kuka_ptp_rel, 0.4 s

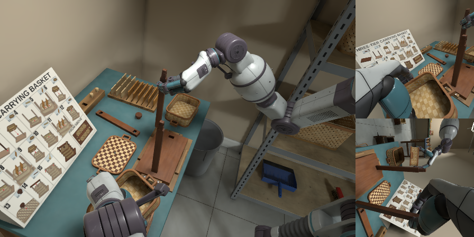R joints 25 26 0 127 53 -73 -81, 651 -209 283, 82 -4 -57, 4 100 -1, 7, tips 22 43 153, 29 70 155, 6 71 155. L joints 75 63 -77 112 77 -42 27, 628 181 186, -15 -31 -94, -90 44 0, 119, tips 23 24 147, 30 -117 154, 6 -115 154. Torso joints 541. Base. Camera 487 456 795, 10 -71 -69, -95 -28 15

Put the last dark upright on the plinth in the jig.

R: PTP_REL {A1 -7.48, A2 0.83, A3 3.39, A4 5.68, A5 1.47, A6 0.71, A7 -0.32}
R: GRIP(0.0)
L: PTP_REL {A1 -0.09, A2 -0.13, A3 -0.07, A4 -0.21, A5 0.07, A6 0.03, A7 -0.11}
L: GRIP(104.7)
